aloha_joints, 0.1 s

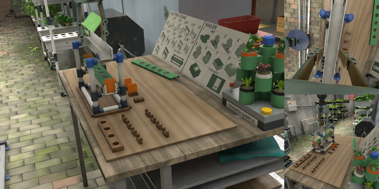R joints -10 27 100 0 53 100, 754 126 292, 0 0 -100, 100 0 0, 72. Torso joints 153. Base. Camera 476 -1287 628, 29 87 -39, 93 -35 -7
[-0.172, 0.470, 1.753, 0.001, 0.920, 1.742, 0.41, 0.153, 0.000, 0.000, 0.000]

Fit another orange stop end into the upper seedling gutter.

[-0.172, 0.463, 1.746, 0.000, 0.935, 1.742, 0.41, 0.153, 0.000, 0.000, 0.000]
